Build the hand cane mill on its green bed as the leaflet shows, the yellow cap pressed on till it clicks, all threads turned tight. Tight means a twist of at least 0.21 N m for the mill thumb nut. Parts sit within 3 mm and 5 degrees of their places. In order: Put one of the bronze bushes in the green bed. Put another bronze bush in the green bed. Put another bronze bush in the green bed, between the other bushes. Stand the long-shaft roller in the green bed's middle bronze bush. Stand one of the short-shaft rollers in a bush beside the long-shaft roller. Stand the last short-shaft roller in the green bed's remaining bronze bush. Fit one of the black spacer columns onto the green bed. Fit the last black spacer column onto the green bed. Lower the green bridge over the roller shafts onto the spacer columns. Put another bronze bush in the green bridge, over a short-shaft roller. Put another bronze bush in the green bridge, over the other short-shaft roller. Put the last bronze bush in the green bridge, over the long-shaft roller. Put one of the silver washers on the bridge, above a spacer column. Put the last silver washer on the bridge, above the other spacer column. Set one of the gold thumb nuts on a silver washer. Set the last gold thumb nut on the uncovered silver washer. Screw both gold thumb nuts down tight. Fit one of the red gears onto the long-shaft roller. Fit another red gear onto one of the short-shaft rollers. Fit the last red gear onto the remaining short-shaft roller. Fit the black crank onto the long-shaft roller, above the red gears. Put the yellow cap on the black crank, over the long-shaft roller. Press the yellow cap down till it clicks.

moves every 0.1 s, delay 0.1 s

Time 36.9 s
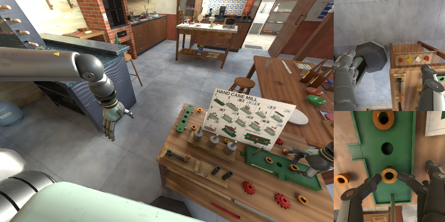C546 R669654297497600501543501590029t500475644i523578645m500523646r477578645e646550233 L444614334500600500554500584126t500576645i523426647m500426647r477426647e384518298

R499509499e499508504
R499506499
hold
hold
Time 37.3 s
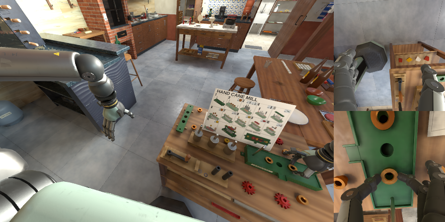C546 R669655297497600501543500590029t500475644i523578645m500523646r477578645e647552234 L444614334500600500554500584126t500576645i523426647m500426647r477426647e384518298

R499502499500488500500
R499502499499474500500
R499502499499464500500
R498501499500460500500
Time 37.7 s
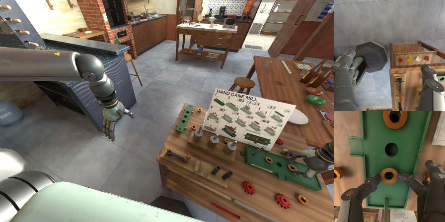C546 R669656297497600500512501599028t500476644i523578645m500522646r477578645e646551235 L444614334500600500554500584126t500576645i523426647m500426647r477426647e384518298

R498500498500465500500
R498500498500474500500
R497499498499485500500
R497499498
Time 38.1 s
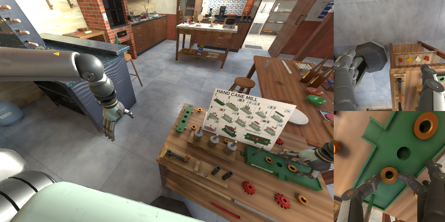C546 R669656297497600499473500596028t500476644i523578645m500522646r477578645e646551236 L444614334500600500554500584126t500576645i523426647m500426647r477426647e383518298

hold
hold
Rt500511496m500483495
Rt500504499m500494499
Rt500499500m500500501
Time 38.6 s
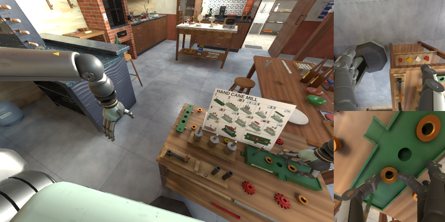C546 R669656297497600499472501596029t500476644i523578645m500523646r477578645e646551236 L444614334500600500554500584126t500576645i523426647m500426647r477426647e383518298

Rm500500499
Rt500499500m500500499
Rt500499500m500500499
Rt500497500m500502500
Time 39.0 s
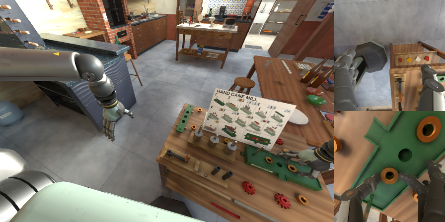C546 R668656297497600498472501596033t500474645i523578645m500525646r477578645e646551236 L444614334500600500554500584126t500576645i523426647m500426647r477426647e384518298

Rt500493500i500506497m500506500r500508496
R499499499t500493500i500517490m500506500r500514492
Rt500495500i500520487m500504500r500514492
Rt500498500i500514491r500513491
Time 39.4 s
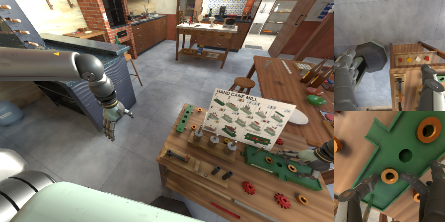C546 R668656297497600498472501596045t500468645i523592638m500531646r477589639e646551236 L444614334500600500554500584126t500576645i523426647m500426647r477426647e384518298

Ri500510492r500512491
Rr500510493
Ri500503497
hold
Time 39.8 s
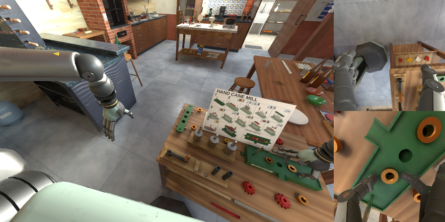C546 R668656297497600498472501596045t500468645i523598633m500531646r477601630e646551236 L444614334500600500554500584126t500576645i523426647m500426647r477426647e384518298

hold
R496483502500498499500r500502498
R490469506501496499500
R477468517501488499500
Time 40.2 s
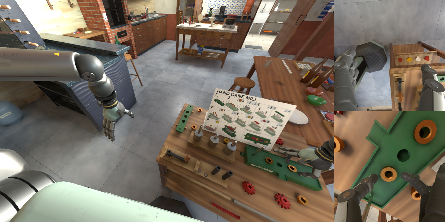C546 R666650298498600499469501595045t500468645i523599632m500531646r477601631e646549234 L444614334500600500554500584126t500576645i523426647m500426647r477426647e383518298

R464478526501480499500i500504496
R458482533501477498500
R457484533501477499500
R457485532500477500500
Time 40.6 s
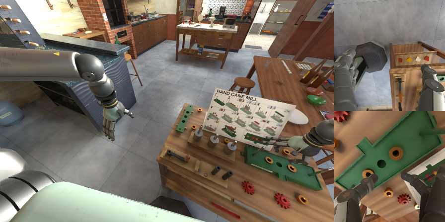C546 R650642311500600500441500581045t500468645i523599632m500531646r477601631e645546242 L444614334500600500554500584126t500576645i523426647m500426647r477426647e384518298

R456485532500477500500
R456485531500477500500e486487535
R457486531500477500500
R457485531500477500500
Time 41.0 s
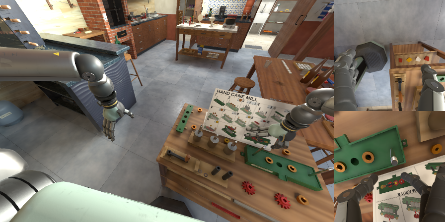C546 R632636326501600500416501555045t500468645i523599632m500531646r477601631e639541256 L444614334500600500554500584126t500576645i523426647m500426647r477426647e384518298

R456486530500477501500
R456486530500477501500
R456486529500477500500e474488535
R455485529501477500500e471487535
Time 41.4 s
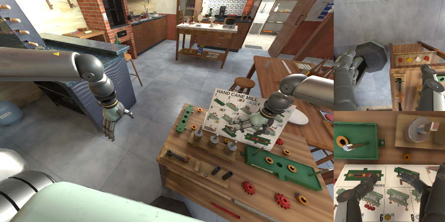C546 R613630339500600500403500523045t500468645i523599632m500531646r477601631e630536271 L444614334500600500554500584126t500576645i523426647m500426647r477426647e384518298

R454485528501477500500
R455485527500477500500
R454486527500477500500e462486531
R454486526500477500500e458482529
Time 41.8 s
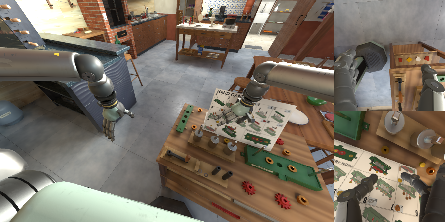C546 R593624352500600500401500488045t500468645i523599632m500531646r477601631e616531284 L444614334500600500554500584126t500576645i523426647m500426647r477426647e384518297

R453486525500477500500e456486527
R452489523501477500500e457493525
R451494521501476500500
R451499518500477500500
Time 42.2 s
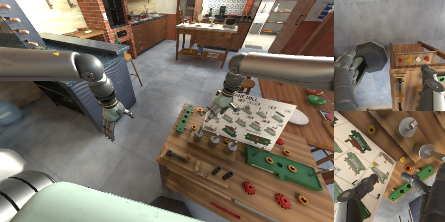C546 R575619361501600500409501458045t500468645i523599632m500531646r477601631e602526293 L444614334500600500554500584126t500576645i523426647m500426647r477426647e384518297

R452507514500478500500
R461524508500482501500
R472540503501487501500
R481550499501491500500
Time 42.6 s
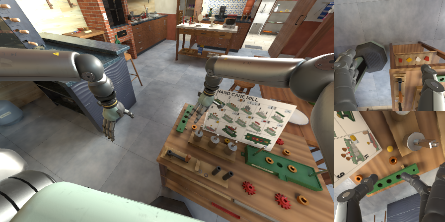C546 R555629367500600500427500431045t500468645i523599632m500531646r477601631e584532302 L444614334500600500554500584126t500576645i523426647m500426647r477426647e385518297

R486550498501494500500
R492543498
R498532498500499500500
R501517498
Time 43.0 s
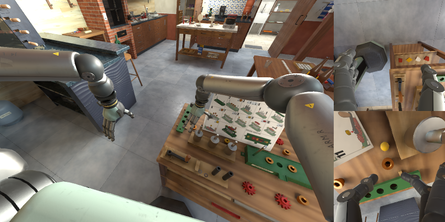C546 R550648367501600499432500427045t500468645i523599632m500531646r477601631e579544305 L444614334500600500554500584126t500576645i523426647m500426647r477426647e384518297

hold
R501499499
hold
R501502498
R503513499501500501500
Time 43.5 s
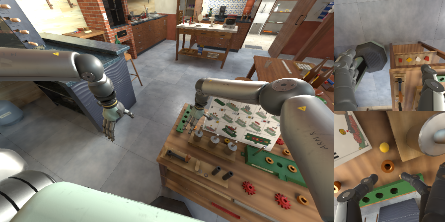C546 R550649367501600500432500427045t500468645i523599632m500531646r477601631e579545305 L444614334500600500554500584126t500576645i523426647m500426647r477426647e384518297

R505524499
R505525499
R503519499
R501510499
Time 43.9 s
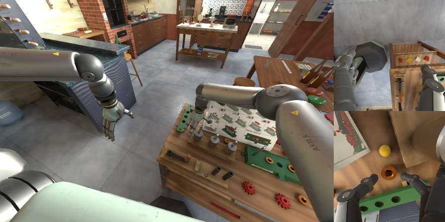C546 R552658367500600500432500427045t500468645i523599632m500531646r477601631e579551305 L444614334500600500554500584126t500576645i523426647m500426647r477426647e384518297

hold
hold
Rt500501500i500504497m500499500r500502498
Rt500505500m500495500
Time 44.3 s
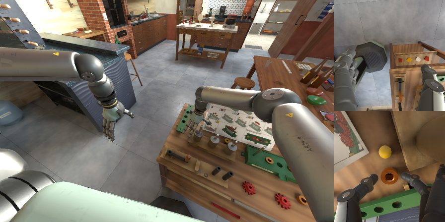C546 R552661367500600500432500427045t500468645i523599632m500531646r477601631e578553306 L444614334500600500554500584126t500576645i523426647m500426647r477426647e384518297

Rt500508500m500492500
Rt500511500m500490500
Rt500503500m500496500r500502498
Rt500506498i500497502m500490497r500499500
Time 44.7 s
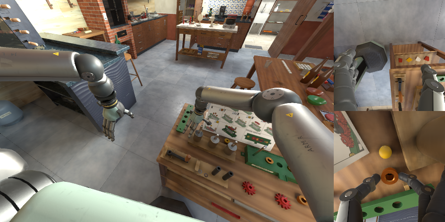C546 R552661367500600500432500427032t500475645i523602629m500524647r477600631e578553305 L444614334500600500554500584126t500576645i523426647m500426647r477426647e384518297

Rt500511496i500494505m500481493r500497502
Rt500515495i500494505m500477491r500495504
Ri500494505r500495503
Rt500516495i500494505m500477492r500497502
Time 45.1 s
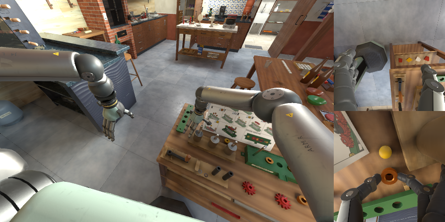C546 R552661367500600500432500427029t500475644i523597634m500522646r477593637e578553305 L444614334500600500554500584126t500576645i523426647m500426647r477426647e384518297

Ri500493505r500498501
Ri500493504
hold
Ri500493504m500477491r500503498
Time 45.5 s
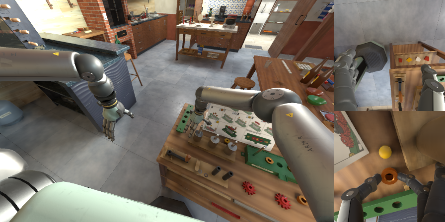C546 R552661367500600500432500427029t500476644i523591638m500523646r477585642e578553306 L444614334500600500554500584126t500576645i523426647m500426647r477426647e384518297

hold
R502500498i500493504
R503500498
R503500498
hold
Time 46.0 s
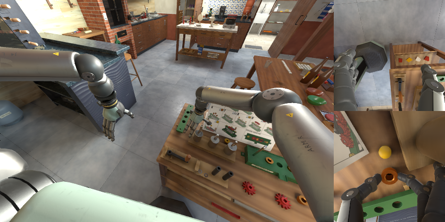C546 R552660367500600500432500427029t500476644i523589639m500523646r477586642e579553306 L444614334500600500554500584126t500576645i523426647m500426647r477426647e384518297

hold
hold
R501483498i500493504
R501465498
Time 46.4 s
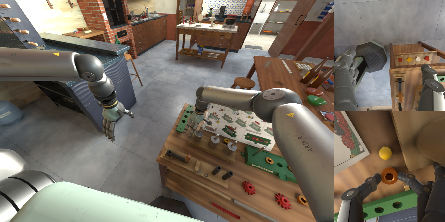C546 R553660367500600499431499427029t500476644i523587640m500523646r477586642e579553305 L444614334500600500554500584126t500576645i523426647m500426647r477426647e384518297

R500451499i500493504
R500445497
R501443495
R504445491e507464491
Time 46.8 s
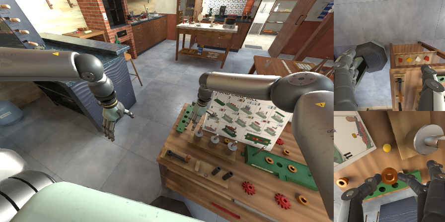C546 R553636366500600501432501427029t500476644i523579645m500523646r477586642e584537303 L444614334500600500554500584126t500576645i523426647m500426647r477426647e384518297

R507446485500501500500
R513453478500503500500
R524470469500505501500
R534488463499506501500
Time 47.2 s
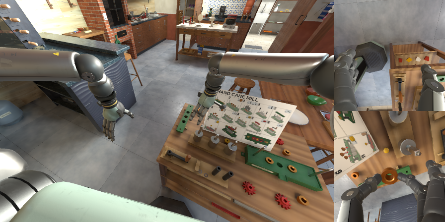C546 R559617358500600501429501430029t500476644i523578645m500523646r477586642e596523295 L444614334500600500554500584126t500576645i523426647m500426647r477426647e385518297

R541497461499506500500
R543500464500506500500e540497472
R545501466500506500500
R546502468500506500500
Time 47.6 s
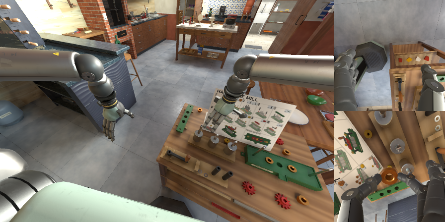C546 R576617342500600501423501437029t500476644i523578645m500523646r477586642e615522281 L444614334500600500554500584126t500576645i523426647m500426647r477426647e384518297

R547503470499507500500
R549503471499507500500
R548503473500506500500e527505467
R549504472500506500500e525505465
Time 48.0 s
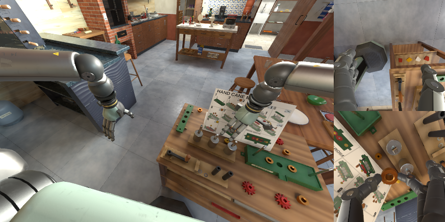C546 R595618331499600501417500444029t500476644i523578645m500523646r477586642e627524270 L444614334500600500554500584126t500576645i523426647m500426647r477426647e384518297

R549502473500506500500
R550503474499506499500
R550503475500506499500
R549503476500506500500
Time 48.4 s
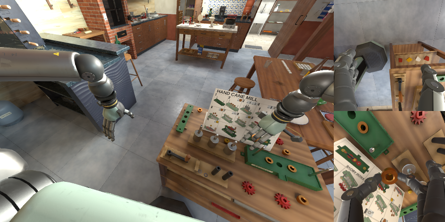C546 R619620319499600501412500452029t500476644i523578645m500523646r477586642e639529250 L444614334500600500554500584126t500576645i523426647m500426647r477426647e384518298

R550505477500507500500e512510471
R548509477500507499500e508509478
R545519479500506499500
R541529482500505499500
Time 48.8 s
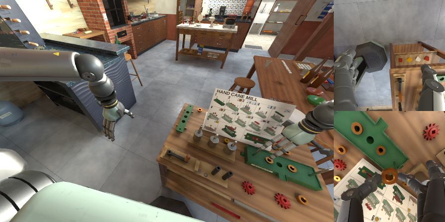C546 R640625309499600501408500461029t500476644i523578645m500523646r477586642e644535238 L444614334500600500554500584126t500576645i523426647m500426647r477426647e384518298

R538535483500505499500
R535534484500504500500e504520494
R529530486500503501500e503520497
R519524491501503501500e502516498
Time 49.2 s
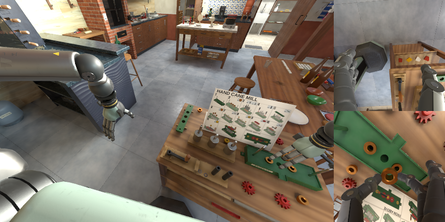C546 R655641303498600500406498467029t500476644i523578645m500523646r477586642e646543234 L444614334500600500554500584126t500576645i523426647m500426647r477426647e384518298

R508512496
R501502498
hold
hold
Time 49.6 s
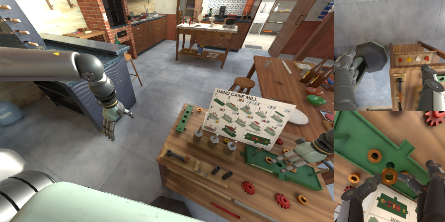C546 R657644302498600501405498468029t500476644i523578645m500523646r477586642e646545233 L444614334500600500554500584126t500576645i523426647m500426647r477426647e384518298

hold
R500499499
R499504499
R497513500499500500500
R497517500
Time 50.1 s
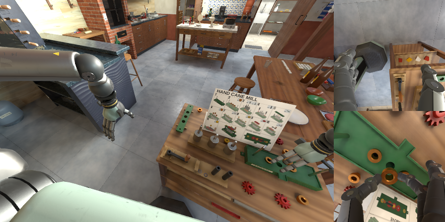C546 R657646302498600501405498468029t500476644i523578645m500523646r477586642e646546235 L444614334500600500554500584126t500576645i523426647m500426647r477426647e384518298

R498515500e500509506
R499511499
R499510498
R499509499
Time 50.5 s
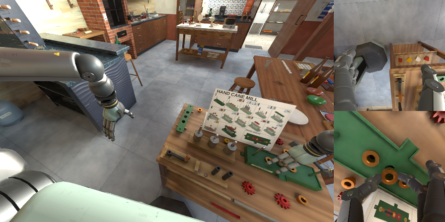C546 R657653302498600500405498468029t500476644i523578645m500523646r477586642e646549236 L444614334500600500554500584126t500576645i523426647m500426647r477426647e384518298

R499509499
R499506500
hold
R499499499
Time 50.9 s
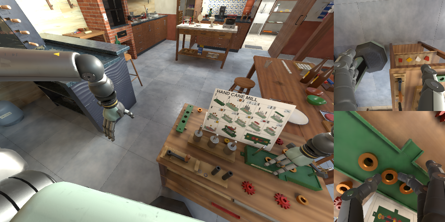C546 R657657302498600500405498468029t500476644i523578645m500523646r477587642e646550237 L444614334500600500554500584126t500576645i523426647m500426647r477426647e384518298

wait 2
Rt500508498m500488496r500501499
Rt500499500m500499500r500501500
Rm500501500
Rt500499500r500501499
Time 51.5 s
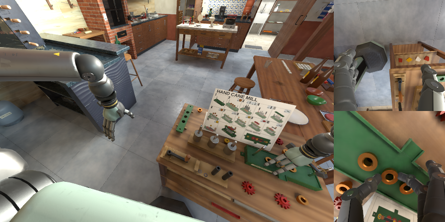C546 R657657302498600501405498468030t500476645i523578645m500524646r477585642e646550237 L444614334500600500554500584126t500576645i523426647m500426647r477426647e384518298

Rt500499500
Rt500498500i500502499m500500499r500502499
Rt500494500i500503499m500504500
Rt500492500i500513493m500507500r500508494
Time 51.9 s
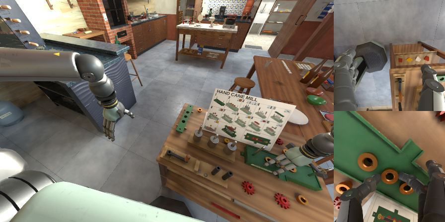C546 R657657302498600501405498468035t500473644i523580645m500526646r477588640e646550237 L444614334500600500554500584126t500576645i523426647m500426647r477426647e384518298

Rt500491500i500513492m500505500r500510492
Rt500493500i500511493
Rt500495500i500510493
Rt500500501i500510492r500505496
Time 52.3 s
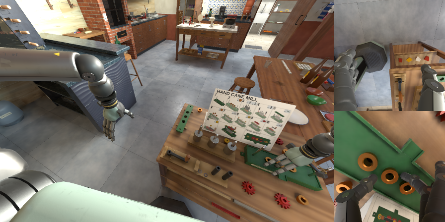C546 R657657302498600501405498468048t500465644i523594636m500531646r477593637e646550237 L444614334500600500554500584126t500576645i523426647m500426647r477426647e384518298

Rt500502500r500505496
Rr500505496
Rt500503500i500504496
Rt500502500
Ri500503498r500504497
hold
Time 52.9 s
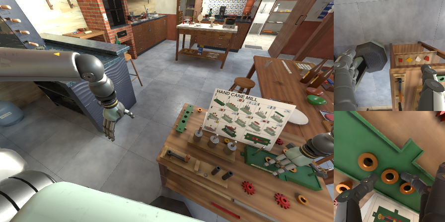C546 R657657302498600501405498468046t500467645i523599633m500531646r477596635e646550237 L444614334500600500554500584126t500576645i523426647m500426647r477426647e384518298

Ri500504496r500504497
R498499499r500504496
R497499499i500502498r500504496
hold
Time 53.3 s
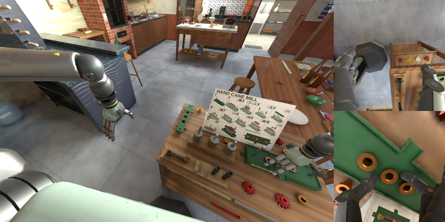C546 R656657302498600501405498468046t500467645i523602629m500531646r477599633e646550237 L444614334500600500554500584126t500576645i523426647m500426647r477426647e384518298

hold
hold
R496484501500499500500t500503500m500497500
R491468503500498500500t500505500m500495500
R480462507500496499500
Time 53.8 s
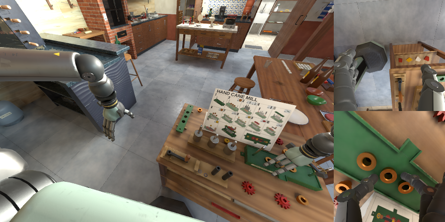C546 R655652303498600501406498467043t500469645i523603629m500530646r477598633e646549235 L444614334500600500554500584126t500576645i523426647m500426647r477426647e384518298

R468462511499493498500t500505500m500496500
R462462514499492498500t500505500m500496500
R462463514500492499500t500502500m500499500
R462464513500492500500t500504499i500499501m500494499r500503497e495482514
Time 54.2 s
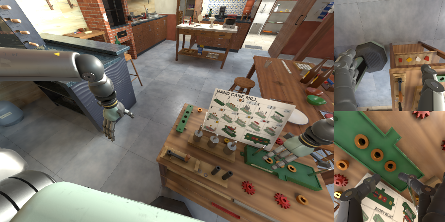C546 R642636308500600500409501458032t500474645i523603629m500525646r477598633e645544238 L444614334500600500554500584126t500576645i523426647m500426647r477426647e384518298

R462465514500491501500t500501500i500500501m500499500r500504496e492476519
R457473516500491501500t500502500m500497500e489473524
R453484516499490500500t500508498i500496503m500489497r500503498e487478529
R450490518499489500500t500500501i500499500m500499500r500505496e485485534
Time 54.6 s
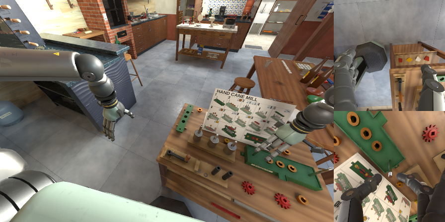C546 R625623315500600501416500446027t500476644i523602630m500522646r477598633e641533247 L444614334500600500554500584126t500576645i523426647m500426647r477426647e384518298

R450493518500489501500t500499501i500503497m500502501e484489533
R451495518500489501500i500502498
R450494518500489501500i500502498m500503501
R449494518500489501500i500503498e473482536
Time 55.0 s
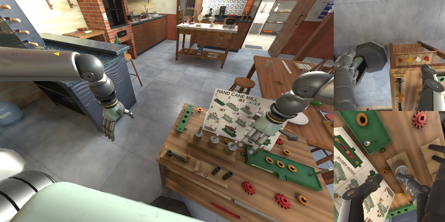C546 R603620323500600500426500433026t500477645i523598633m500521646r477601630e633528262 L444614334500600500554500584126t500576645i523426647m500426647r477426647e384518298

R450494518501489500500i500503498e470480534
R450493518501489500500i500504497e470488533
R450494517500489501500i500503497e470493532
R451494517500489501500
